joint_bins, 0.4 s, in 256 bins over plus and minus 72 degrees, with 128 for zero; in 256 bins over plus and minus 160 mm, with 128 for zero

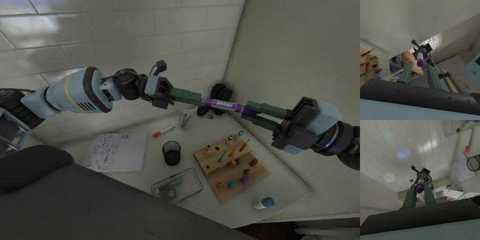R joints 99 63 -75 131 -43 11 -136, 433 -64 374, 25 97 -3, -12 0 -99, 20. L joints 99 58 -74 119 -16 32 150, 435 66 373, -1 -100 0, -64 1 77, 36. Torso joints 417. Base. Head 19 48. Camera 183 25 572, 63 22 -74, 32 -95 0

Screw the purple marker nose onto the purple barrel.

128 128 128 128 128 128 128 0 129 124 126 130 127 121 129 84 128 128 128 128 128 128
